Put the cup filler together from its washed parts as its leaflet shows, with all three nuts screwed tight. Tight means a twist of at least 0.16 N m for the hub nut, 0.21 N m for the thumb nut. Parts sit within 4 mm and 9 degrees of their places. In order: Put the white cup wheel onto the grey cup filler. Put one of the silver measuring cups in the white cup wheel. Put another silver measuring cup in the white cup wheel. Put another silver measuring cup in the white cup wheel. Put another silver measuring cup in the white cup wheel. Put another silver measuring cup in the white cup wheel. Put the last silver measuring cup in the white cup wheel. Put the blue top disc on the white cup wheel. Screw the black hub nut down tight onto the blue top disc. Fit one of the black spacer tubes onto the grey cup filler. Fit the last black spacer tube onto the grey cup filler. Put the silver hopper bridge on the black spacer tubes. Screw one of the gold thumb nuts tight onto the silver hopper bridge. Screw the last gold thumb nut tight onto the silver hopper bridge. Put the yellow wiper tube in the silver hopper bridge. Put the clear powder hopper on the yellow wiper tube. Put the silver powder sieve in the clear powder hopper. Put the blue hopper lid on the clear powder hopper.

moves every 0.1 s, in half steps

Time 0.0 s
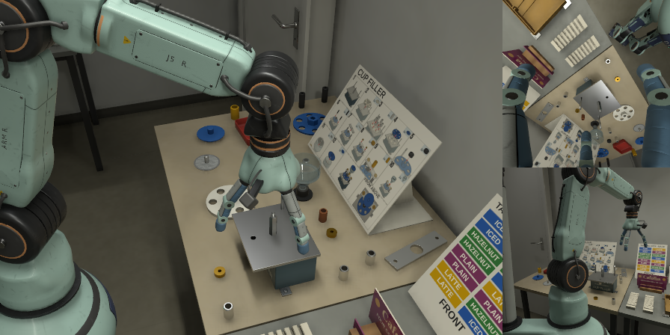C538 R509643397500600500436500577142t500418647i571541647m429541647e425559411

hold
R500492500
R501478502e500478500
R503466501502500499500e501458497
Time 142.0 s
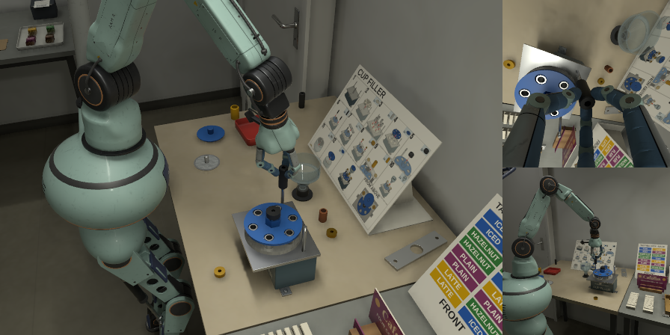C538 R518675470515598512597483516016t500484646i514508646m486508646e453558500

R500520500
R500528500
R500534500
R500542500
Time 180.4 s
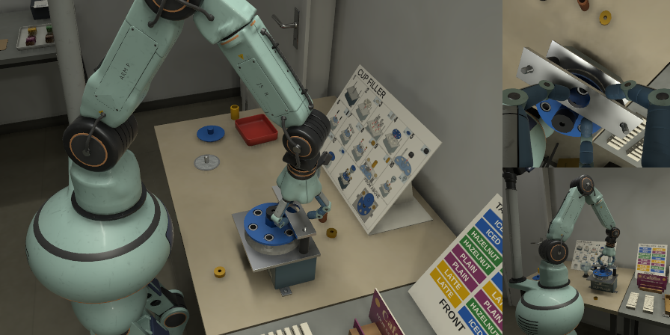C538 R524690450496598518529518406055t500467634i531519637m469519636e473562453

R501494502i501500503
R499488503t500495502
R498480501t500499499
R499468498t500503499
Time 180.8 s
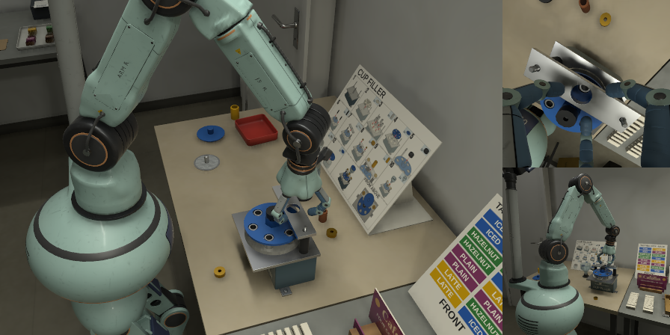C538 R524687450496598517529518406059t500460637i532519638m468518638e471560453

R500462500
R500462500t500503501
R500466500
R500478500
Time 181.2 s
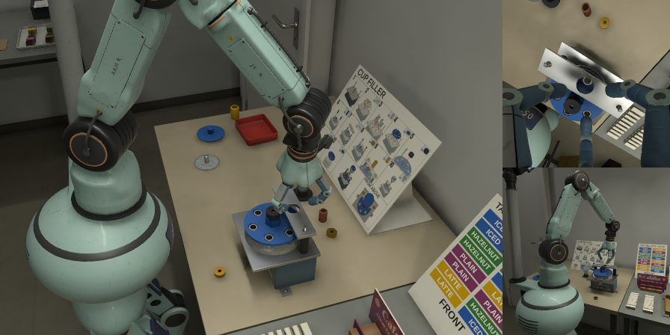C538 R524679450496598517529518406057t500464638i531519638m468518638e465558454

hold
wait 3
Rt500499500
Rt500493504i505503504m495503504
Rt500479509i518510509m482510509
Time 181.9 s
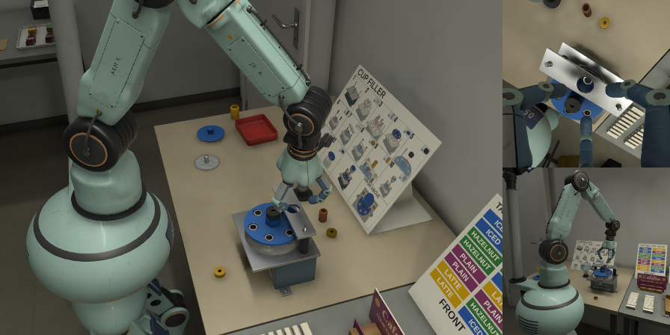C538 R524679450496598517529518406060t500462639i533519639m467519639e465557455

Rt500465509i526515509m474515509
Rt500464504i532518504m468519504
Rt500476500i524513500m477514500
Rt500488498i514508498m486508498
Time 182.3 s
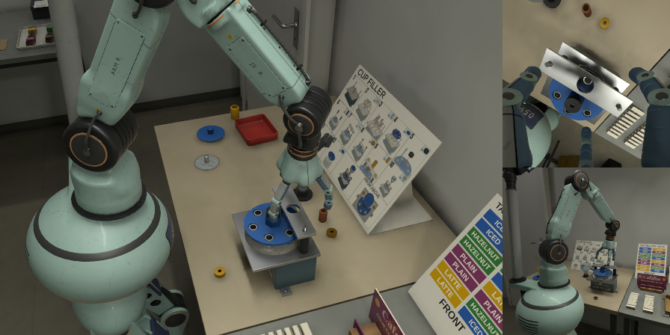C538 R524679450496598517529518406137t500422647i566538648m434538648e465557455

Rt500495499i505503499
hold
Rt500499500
R501500502500498500500t500507501i495497500m506497500
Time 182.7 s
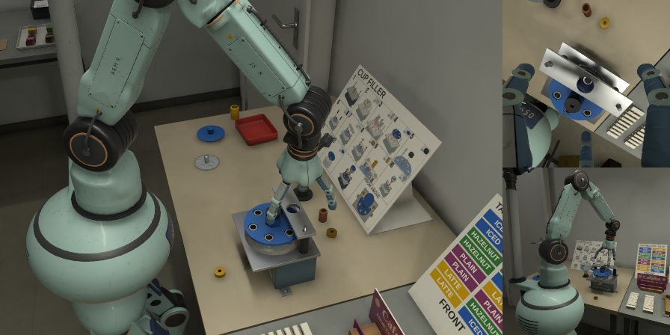C538 R524679450496598517529518406142t500417646i571541647m429541646e465557455

R506500505500496500500t500514500i490494500m511494500
R514500510498492501500i490494500m510494500
R520500515498490501500t500509500i491495500m510494500
R525500519497488499500t500506500i491495500m510494500
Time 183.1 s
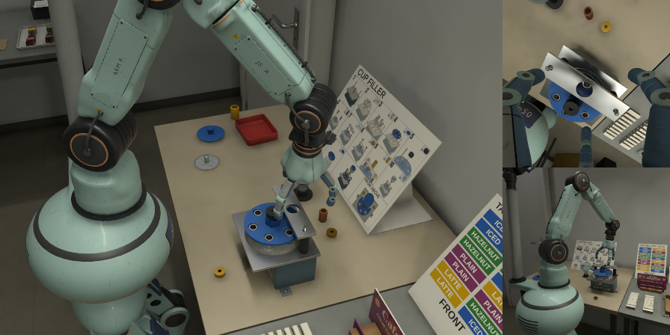C538 R527678452494599516534517408121t500431647i560534647m441534647e467558455

R530500523497484499500t500505500i491495500m510494500
R534500528497480499500t500505500i491495500m510494500
R538500530498480497500t500506500i491495500m510494500
R538500530498480497500t500508500i490494500m510494500
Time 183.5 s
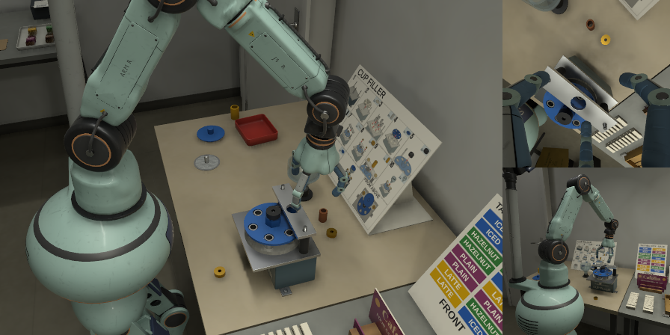C538 R534678458493599513547515413099t500438647i549528647m453527647e472561458

R538500530496480498500t500508500i490494500m510494500
R538500530497480499500t500509500i490494500m510494500
R539500529499480498500t500508500i490494500m510494500
R539506529498478497500t500508500i490494500m511494500
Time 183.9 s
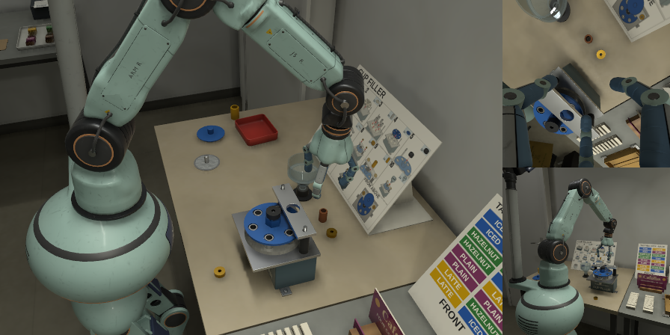C538 R543678464492599510560513421074t500449647i537522647m465520647e477564461

R535514529498478497500t500511500i489494500m511494500
R533522526498480497500t500512500i490494500m505497500
R526530521498480497500t500512500i495497500m504497500
R520538515498480497500t500513500i496498500
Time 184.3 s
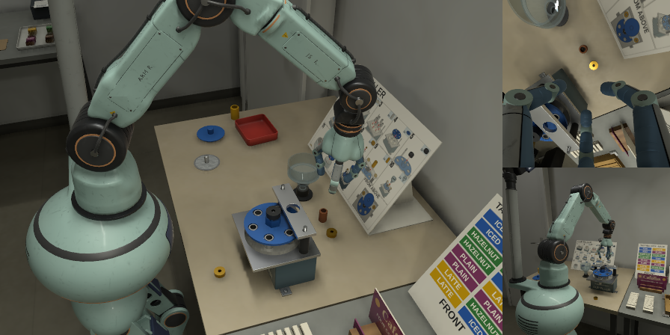C538 R550683470493600507572510431050t500462647i526515647m474515647e483569464

R511544509498480497500t500503499i494497498m506497498
R506548505498480497500t500510497i484491494m516491494
R501548502498478497500t500504499i496497499m504498499
R500548500498478497500t500512497i491494496m509495496
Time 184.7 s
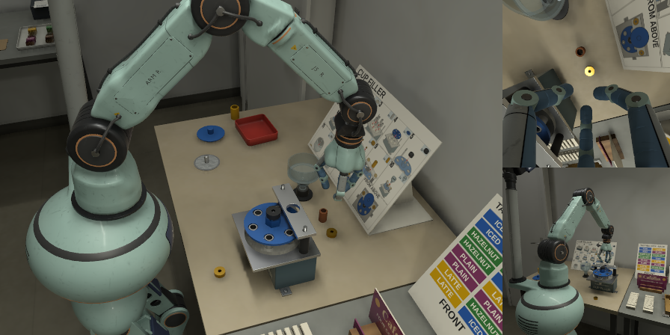C538 R551693471494600504582507444027t500473645i516509644m484509643e489574465

R500548500499480496500t500499502i508505503m491505503
R500550500499480496500
R498550501498480497500t500495502
R500548500498478497500
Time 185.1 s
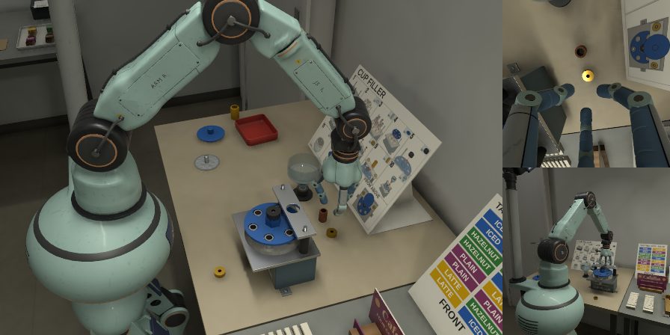C538 R551704471496600502590505457038t500472647i523513646m477513646e493579466

R500548500498478497500
R500546500499480496500
R500542500499482496500
R500538500498486497500
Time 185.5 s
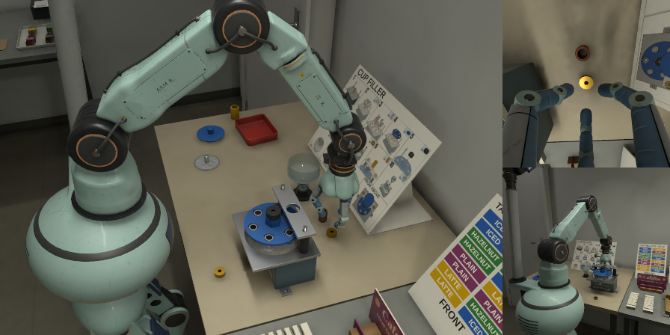C538 R551714471498600501596502471040t500472647i524514647m476514646e497584467

R500532500498488497500
R497526499499490498500
R500520500
R500516500
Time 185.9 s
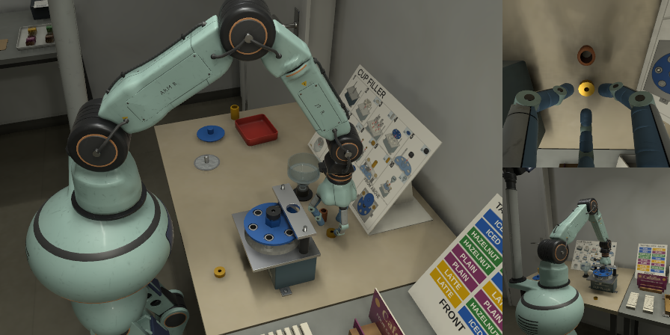C538 R551720471499600500598501478040t500472647i524514647m476514646e499587468

R500510500
hold
hold
R500510500502486499500
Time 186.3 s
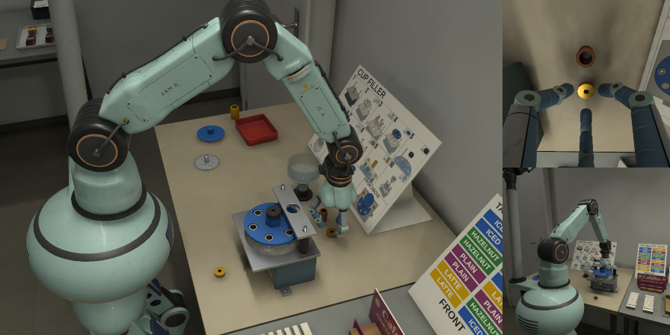C538 R551721471499600500598501478040t500472647i524514647m476514646e500588468

R498522501502472499500
R498526501500474500500
R500524500500482500500
R500514500
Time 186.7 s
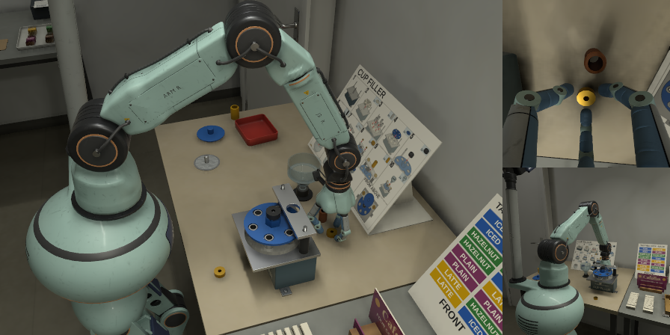C538 R551726471500600500600500495040t500472647i524514647m476514646e502591468

hold
hold
Rt500512500i490494500m510495500
hold
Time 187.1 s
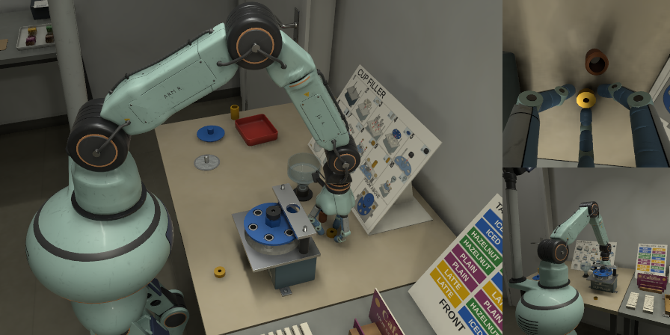C538 R551727471500600500600500496030t500478647i520512647m479512647e502592468

Rt500511500i491494500m510494500
Rt500503498i495497497m505497497
Rt500509495i488493493m512493493
R500502500t500515492i481489488m519489488
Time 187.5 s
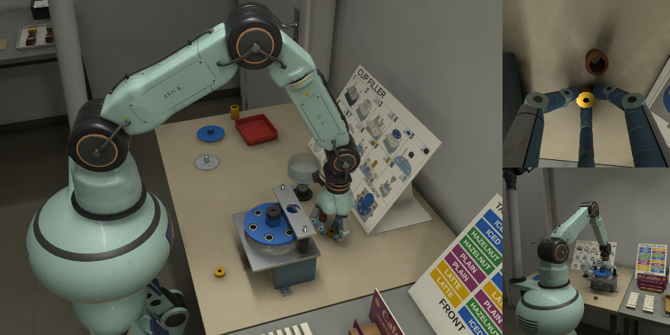C538 R551727471500600500600500496022t500481646i516509646m483510646e502592468

Rt500515492m519489489
hold
hold
R500480500500498500500
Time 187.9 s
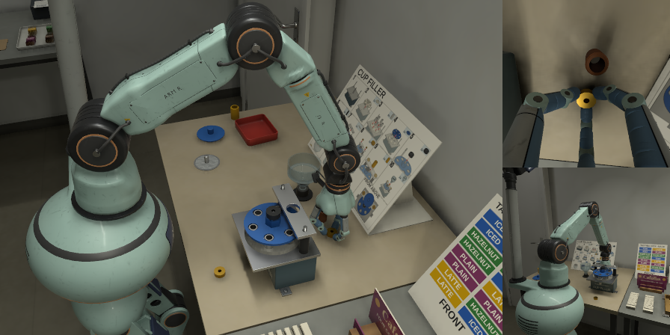C538 R551727471500600500600500496021t500482646i516509646m483510646e502592468

R499458498500494500500
R496434498500482500500
R493420500500472500500
R486408500500466500500
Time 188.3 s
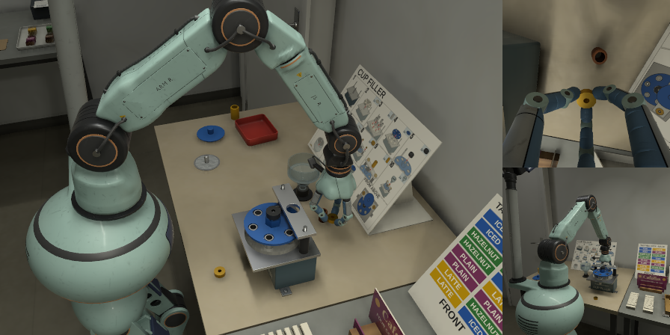C538 R550711471500600500599500512021t500482646i516509646m483510646e496583467

R480404499501462502500
R472404498501460502500
R463408499499462503500
R448416499499462503500
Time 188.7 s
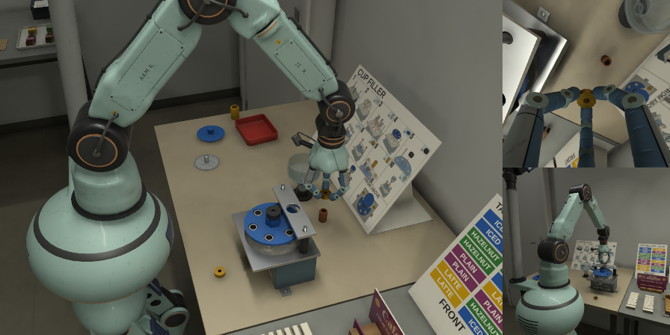C538 R543691471499600500592500540021t500482646i516509646m483510646e483569466

R437424497499462503500
R427434497499462503500
R420446497499462503500i481490489m518488489
R423466497501468502500
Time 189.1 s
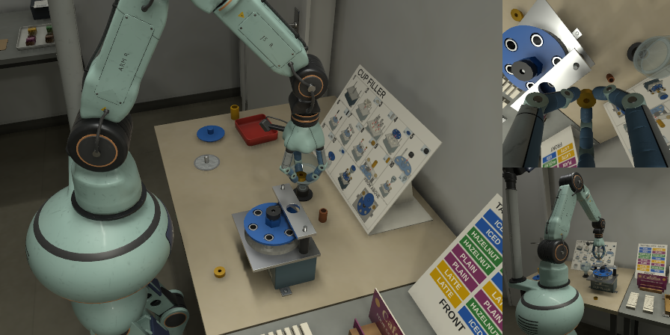C538 R527677470499600500577501564021t500482646i516510646m483510646e465557465

R433486498501474502500
R457508498499482503500
R480524499499490503500
R493520500
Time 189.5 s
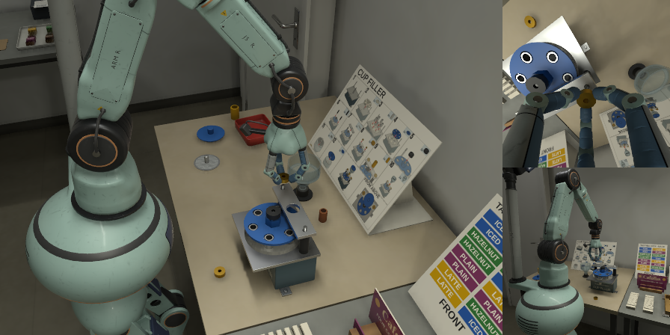C538 R519680470498600500569501573021t500482646i515510646m483510646e459554465

hold
hold
hold
R500506500499500498500
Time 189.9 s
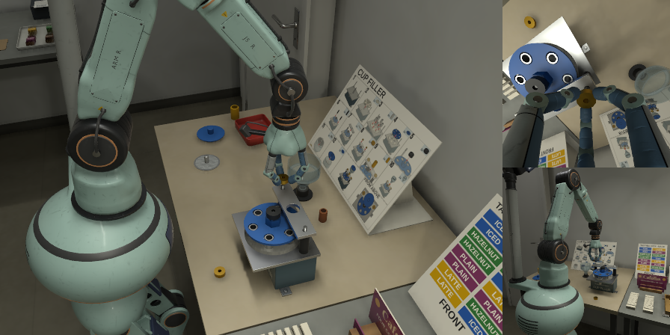C538 R518680470498600500569501573021t500482646i515510646m483510646e459555465

R498512501499500496500i482489489m519489489
R498512501499500496500
R500508500
R500508500
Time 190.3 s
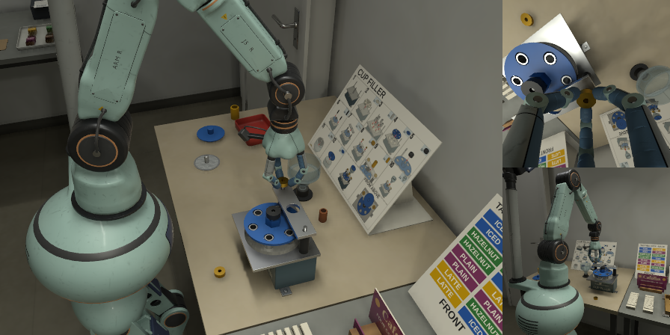C538 R518682470500600500569500573021t500482646i516509646m483510646e460555465

R500508500500492500500
R500504500500454500500
R500502500500412500500
R500500500500394500500
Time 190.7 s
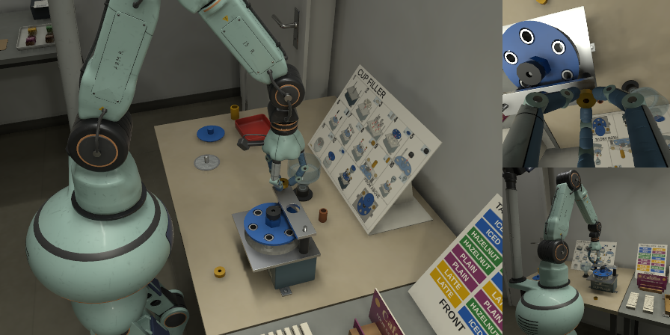C538 R518683470500600500531500595021t500482646i516509646m483510646e460555465

R500500500500390500500
R500500500499388498500
R500500500499388498500
R500498500498388501500
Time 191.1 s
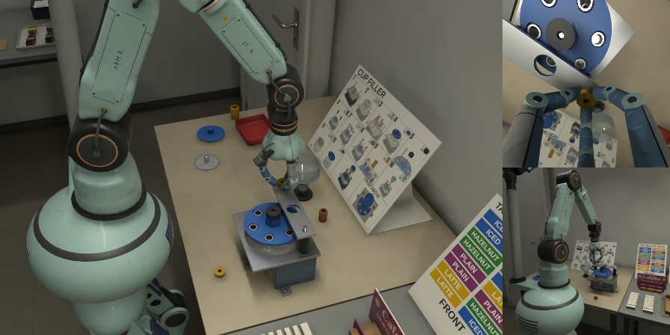C538 R518683470501600500450500587021t500482646i515509646m483510646e460555465

R500500500498396501500
R500506500500436500500
R500510500500484500500
R500508500500542500500i483489490
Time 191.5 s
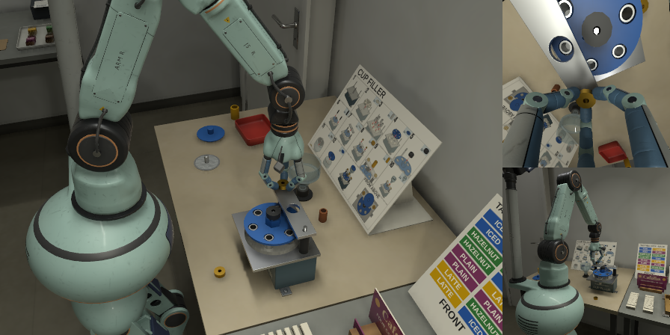C538 R519684470500600500425500566021t500482646i516509646m483510646e461556465

R498504501500588500500
R497502499502606499500
R499502498502610499500
R499502498500610500500
